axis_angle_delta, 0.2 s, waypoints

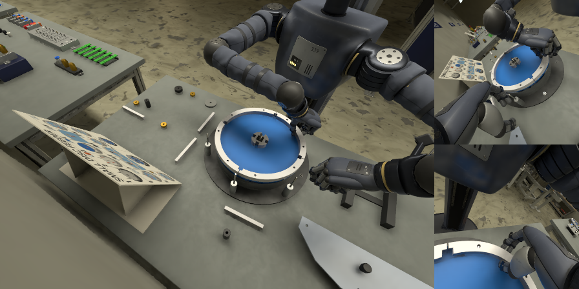R 282 163 100, -1 0 -100, -90 44 1, 20, tips 14 29 125, 24 64 126, 6 64 126, -10 43 56, -22 42 51. L 441 350 172, 0 0 -100, -26 97 0, 32, tips 15 -23 124, 24 -70 125, 6 -70 125, -10 -40 66, -22 -40 59. Base. Camera 812 346 641, -38 -47 -80, -79 61 1

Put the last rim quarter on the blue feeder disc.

right position: 0.0 0.0 0.0; gripper: 3.3; thumb: 0.1 -0.6 0.0; index: 0.0 0.7 0.0; middle: 0.0 0.7 0.0; ring: 0.0 0.0 0.4; little: 0.1 -0.3 0.3
left position: 0.0 0.0 0.0; gripper: 3.2; thumb: 0.0 -0.1 0.0; index: 0.0 0.1 0.0; middle: 0.0 0.1 -0.1; ring: 0.0 0.0 0.0; little: 0.0 0.0 0.0
base: 0.0 0.0 0.0
